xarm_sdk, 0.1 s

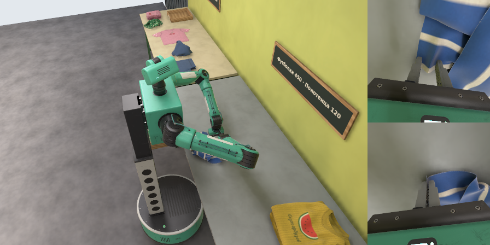R 410 -111 837, -1 9 -100, -99 14 2, 3. L 431 87 814, 1 0 -100, -100 7 -1, 29. Base. Camera -40 -1236 2297, 13 73 -68, 97 -23 -6
right.set_servo_cartesian([410.0, -110.9, 837.2, 178.7, 5.0, -98.2])
right.set_gripper_position(20)
left.set_servo_cartesian([431.2, 87.4, 813.7, -179.7, 0.2, -94.2])
left.set_gripper_position(221)
base.move(0.0, 0.0, 0.0)

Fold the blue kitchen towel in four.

right.set_servo_cartesian([410.2, -111.0, 837.1, 178.6, 5.0, -98.2])
right.set_gripper_position(0)
left.set_servo_cartesian([431.2, 87.7, 811.0, -179.7, 0.0, -94.2])
left.set_gripper_position(198)
